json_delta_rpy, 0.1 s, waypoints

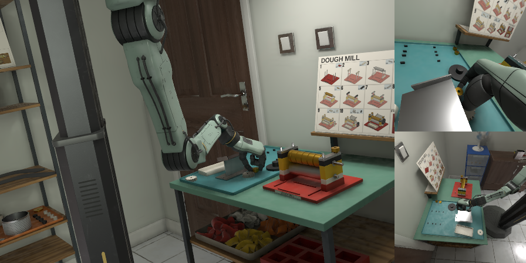R 467 436 785, 9 29 -95, 96 -26 1, 9, tips 20 36 148, 21 76 149, 9 52 79, -13 50 71. Base. Camera -1 -1158 1300, 16 97 -20, 97 -19 -16

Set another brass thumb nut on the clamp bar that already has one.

{"arm": {"position": {"x": 7.9, "y": -11.7, "z": 89.0}, "rotation": {"roll": 0.0, "pitch": -0.5, "yaw": 0.0}, "grip": 0.00, "thumb": {"thumb_x": 0.8, "thumb_y": 13.5, "thumb_z": -3.8}, "index": {"index_x": 1.8, "index_y": -12.4, "index_z": -3.3}, "middle": {"middle_x": 0.0, "middle_y": 1.0, "middle_z": -2.0}, "ring": {"ring_x": 0.0, "ring_y": 1.0, "ring_z": -3.0}}, "base": {"forward": 0.1, "left": 0.0, "turn_left": 0.0}}
